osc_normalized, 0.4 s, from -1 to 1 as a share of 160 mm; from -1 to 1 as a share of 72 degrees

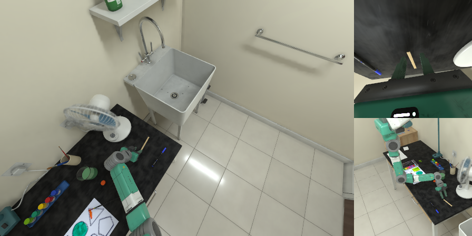R 223 341 35, 43 6 -90, -14 99 0, 36. Base. Camera 251 33 869, 36 23 -91, 55 -84 0

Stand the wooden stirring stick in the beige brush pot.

[0.077, -0.037, -0.134, 0.000, 0.001, 0.007, 0.35, 0.000, 0.000, 0.000]
